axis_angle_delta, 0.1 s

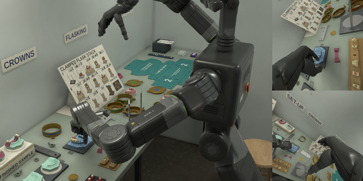R 430 75 511, 0 -1 -100, 100 0 0, 96, tips 15 -12 123, 21 106 124, 4 106 125, -13 107 122, -28 104 102. L 501 217 76, 1 -1 -100, -64 77 -2, 11, tips 15 -28 124, 15 -65 126, 6 -43 74, -10 -40 66, -21 -39 60. Base. Camera -288 1313 944, 40 -81 -43, -90 -44 0

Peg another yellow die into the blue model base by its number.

right position: 0.1 -0.1 0.0
left position: -3.9 0.9 -0.2; rotation: 0.00 0.03 1.00 21.2; thumb: 0.0 0.0 0.0; index: -0.1 0.1 0.0; middle: 0.0 0.0 0.0; ring: 0.0 0.0 0.0; little: 0.0 0.0 -0.1
base: 0.0 0.0 0.0
